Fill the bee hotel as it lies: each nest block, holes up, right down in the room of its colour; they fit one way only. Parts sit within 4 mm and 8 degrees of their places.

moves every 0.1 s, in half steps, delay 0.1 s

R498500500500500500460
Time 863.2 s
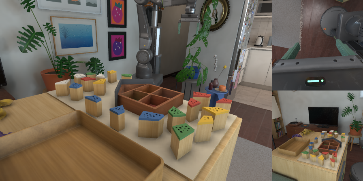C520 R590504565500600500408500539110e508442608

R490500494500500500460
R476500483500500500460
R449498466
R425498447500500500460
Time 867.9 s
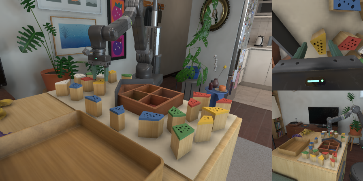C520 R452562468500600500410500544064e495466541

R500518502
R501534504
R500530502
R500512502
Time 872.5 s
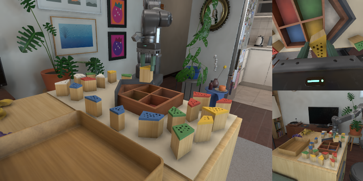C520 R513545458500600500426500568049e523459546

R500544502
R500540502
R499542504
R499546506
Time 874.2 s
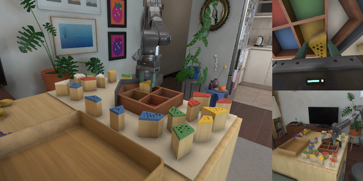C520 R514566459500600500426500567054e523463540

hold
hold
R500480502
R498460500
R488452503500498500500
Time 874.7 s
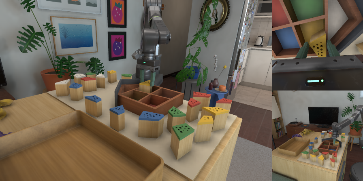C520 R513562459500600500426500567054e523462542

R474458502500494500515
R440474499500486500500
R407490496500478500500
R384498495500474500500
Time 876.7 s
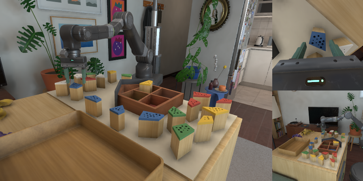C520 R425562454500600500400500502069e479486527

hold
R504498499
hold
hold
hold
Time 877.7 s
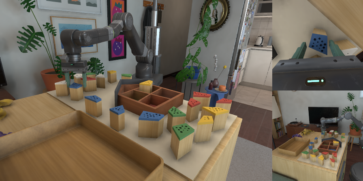C520 R425568453501600500400501501069e479487526

hold
R502500502500500500460
R502498502500500500460
R502498502500500500460
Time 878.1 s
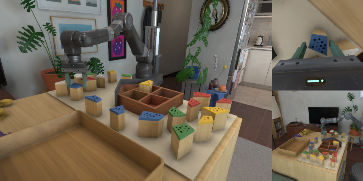C520 R425568453501600500400501501069e479487526

R500498502500500500460
R500498502500500500490
R500498502500500500490
R500498502500500500490
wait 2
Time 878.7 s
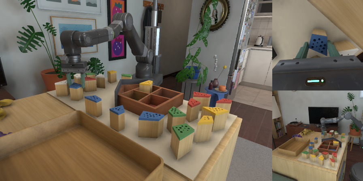C520 R425568453501600500400501501054e479488526

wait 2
R522474499
R546448494500504502500
R571426488498506502500
R587420485500508500500
R597418484500508498500
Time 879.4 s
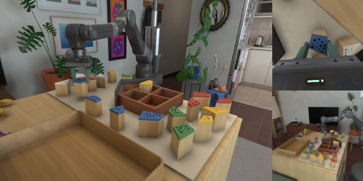C520 R436557451500600500400500504054e488480529

R601426484500508498500
R609444482500510500500
R616464480500510500500
R622482479500510500500
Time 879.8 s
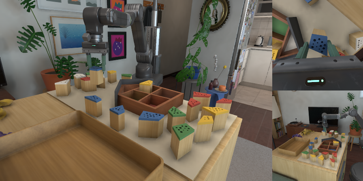C520 R456544448500600500401500510054e497474531

R622490479500510500500
R624496478500510498500
R624496478500512498500
R624498478500512500500
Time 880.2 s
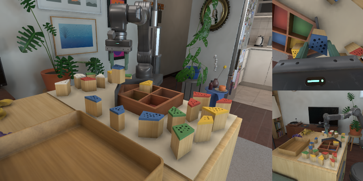C520 R486541443500600500402500519054e513471531

R624498478500510500500
R622498479500510498500
R623498481500510498500
R621506481500510500500
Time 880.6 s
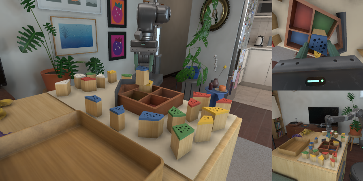C520 R510541438500600500404500526054e522472530

R614512480498510500500
R589516484498508498500
R558516493500506498500
R526508498
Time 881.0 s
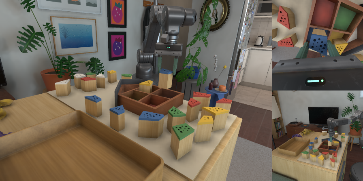C520 R536545434500600500406500534054e534477526

hold
R498498502
hold
hold
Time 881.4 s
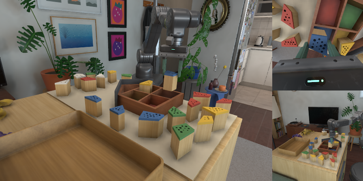C520 R538546433500600500406500534054e535478526

hold
R497496503
R495496505
hold
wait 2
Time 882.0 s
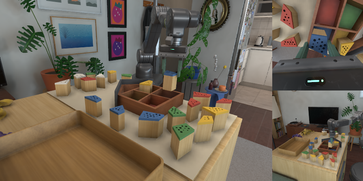C520 R538545434500600500406500534054e535477526

R500518500
R500538500
R500544502
R498538502
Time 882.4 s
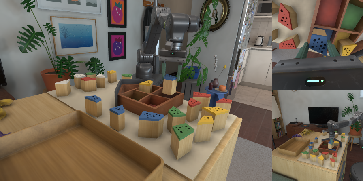C520 R538552433500600500406500534054e535479525

R498540502
R498546500
R500542498
R500536500
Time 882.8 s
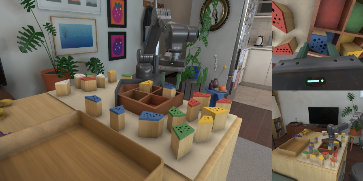C520 R538561433500600500406500534054e535480524

R498524502
R498514502
hold
R500500502
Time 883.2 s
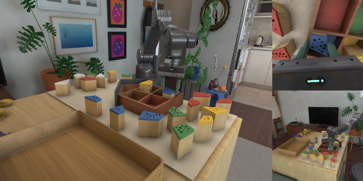C520 R538566433500600500406500534054e536482522

hold
hold
R498500502500500498510
R498500502500500498505
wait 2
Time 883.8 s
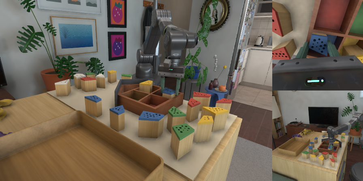C520 R538566433501600500406501534064e535482522

hold
hold
hold
hold
R500478502
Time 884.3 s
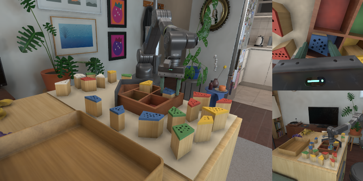C520 R538567433501600500406501534059e535482522

R498458502
R495450505498502500500
R488454511498508500500
R465472528500526500500
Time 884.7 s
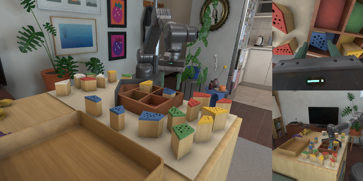C520 R537559433501600499407501536059e535480524

R439488547500546500500
R414496564500562500500
R398498576500572500500
R393498581502578500500
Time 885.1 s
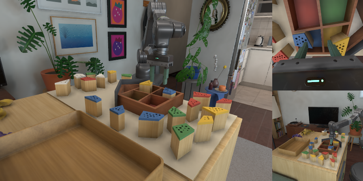C520 R519556446500600499431501573059e526468534

R395498581502578500500
R395498579500578502500
R393498579500578502500
R395498581502578500500
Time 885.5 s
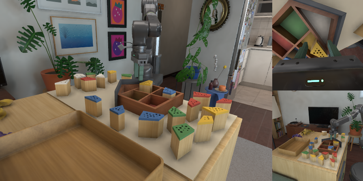C520 R499556460500600499477501597059e518461543

R395498581502578500500
R395498579500578502500
R395498579500578502500
R395498579502578500500
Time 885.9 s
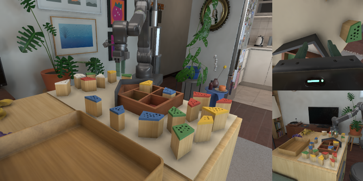C520 R473556479500600500542500591059e507455555

R395500579502578500500
R399510578500574502500
R408520572500568502500
R432526554500552500500
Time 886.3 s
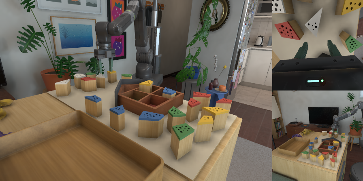C520 R451559496500600500584500554059e498453560

R456526532500534500500
R481514517502516502500
hold
hold
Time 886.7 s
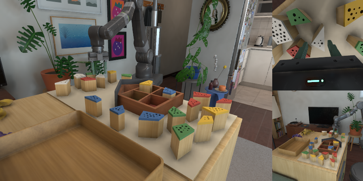C520 R445562500501600501592499540059e495454560

hold
hold
R502500500
hold
hold
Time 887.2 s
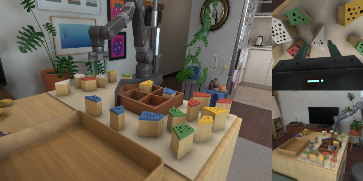C520 R445562500500600501592499540059e495454560

hold
R502512500498502500500
R502522500496502501460
R500516500498500500460
R500504502500500500460
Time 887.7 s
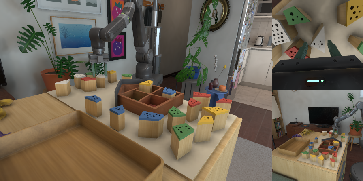C520 R445565499500600500592500539059e494455559

hold
hold
R502498502498500500460
R500498502498500500490
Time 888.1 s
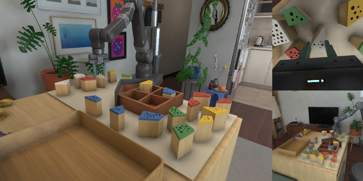C520 R445566499500600500592500539043e494455559

R500498502500500500490
R500498502500500500490
hold
hold
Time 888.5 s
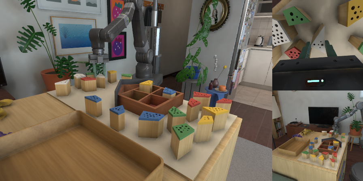C520 R445566499500600499592500539043e494455559

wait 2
R507478494500490500500
R515452486500476500500
R527426473500456500500
R534408462500440500500
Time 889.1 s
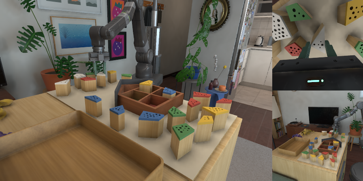C520 R446561498500600499588500547043e496454560

R539404454500430500500
R543416453500428500500
R543446453500426500500
R541476454500426500500
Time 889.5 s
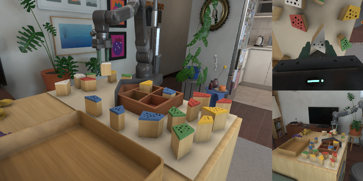C520 R455542489500600500555500584043e501452562

R541494454500426500500
R543498453500426500500
R543498453500426500500
R541498454500426498500
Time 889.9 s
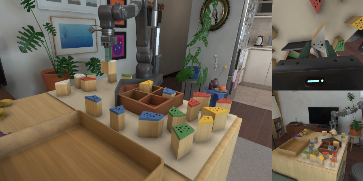C520 R464539478500600500501500600043e504454557

R541498454500426498500
R541500454500426500500
R541498454498426500500
R541498454498426500500
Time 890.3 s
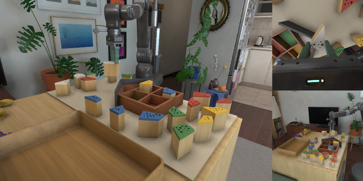C520 R473539468500600500448500585043e507457550

R541498456500426500500
R541500456500426500500
R539506456500430500500
R536514459500434500500
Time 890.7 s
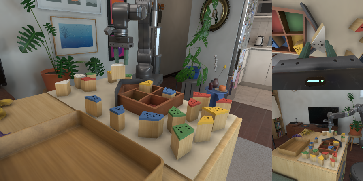C520 R482539457500600500410500544043e510461543

R528518469500450500500
R516514482500468498500
R507506494
R502502500498496500500
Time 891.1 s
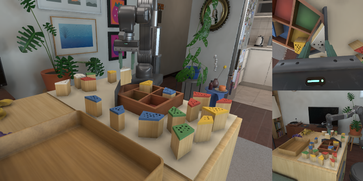C520 R488542450500600501400500507043e512466537

hold
hold
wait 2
R499496504
R497496505
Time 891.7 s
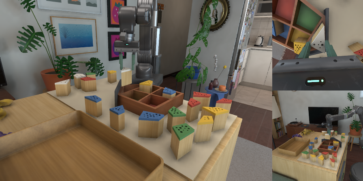C520 R488543450500600500400500506043e512466537

hold
hold
hold
R500520502
R501540504
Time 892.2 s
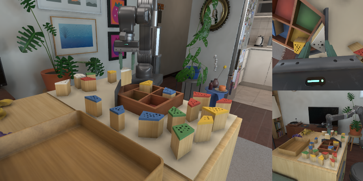C520 R488544450500600500400500506043e512466537

R501544504500502502500
R500538502
R500538500500500500500
R497538497
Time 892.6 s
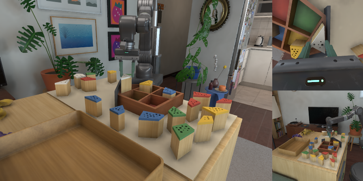C520 R488554450500600501400500506043e512468535

R497534497
R497528497
R498520500
R500512502
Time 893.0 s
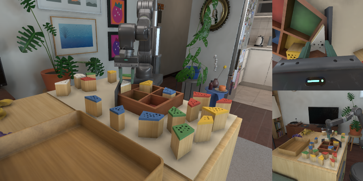C520 R488560449500600501400500506043e512470533

R500506502
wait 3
R500498502500500500510
R500498502500500500505
hold
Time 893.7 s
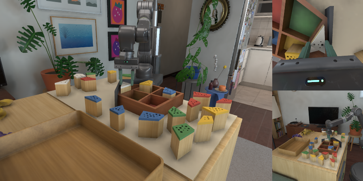C520 R488562449499600501400499506043e512470532

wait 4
R498498502
hold
hold
R498488502
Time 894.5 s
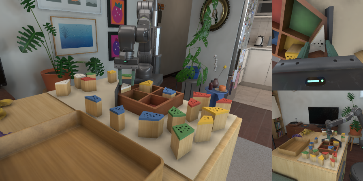C520 R488562449500600501400500506048e512470532

R493476504500502500510
R471472509498506500500
R442476515498510500500
R406484521500516498500
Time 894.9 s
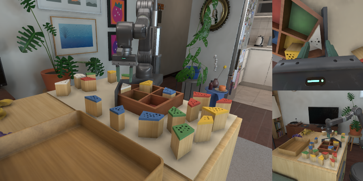C520 R483558450499600500400499509048e511469533

R383494526500520498500
R371498529500522500500
R371498529500522500500
R371498527500522500500
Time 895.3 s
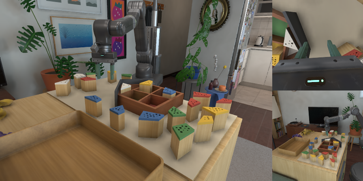C520 R458556455500600500403500524058e499470534

R369500527500524502500
R369500529500524502500
R371500529498522500500
R375510528498522500500
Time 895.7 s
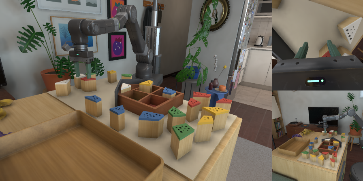C520 R426556461501600500409501542058e481479533

R385520526500520502500
R414526519500516502500
R448524514500510500500
R477514507
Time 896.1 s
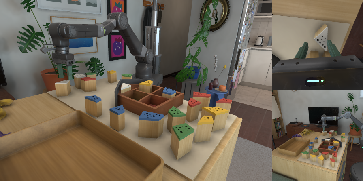C520 R406562465501600500415501553058e469488531

hold
R502498500498500502500
hold
hold
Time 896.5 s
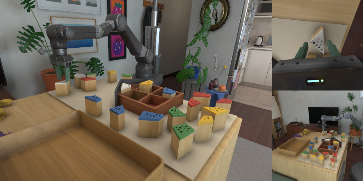C520 R405562465500600499415500553058e469489531

hold
hold
R504500501
R506498501
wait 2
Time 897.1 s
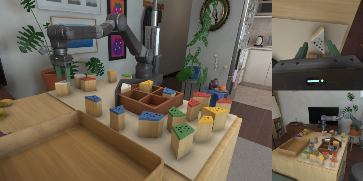C520 R406562465500600499415500553058e469488531

hold
R502512502
R502524502502500500460
R500518502502500500460
R500504500500500500460
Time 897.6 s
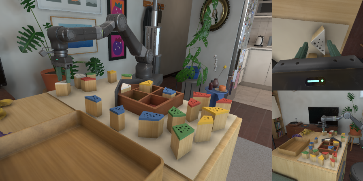C520 R406566465500600500415500553058e469490530

R502496502500500500460
R502496502500500500490
R502496502500500500490
R502498502498500500490
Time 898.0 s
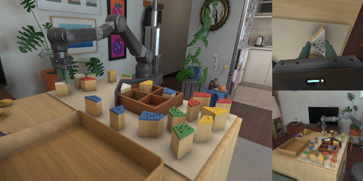C520 R406566464501600501415500553043e469490530

hold
hold
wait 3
R509472502500502502500
R519446502500506502500
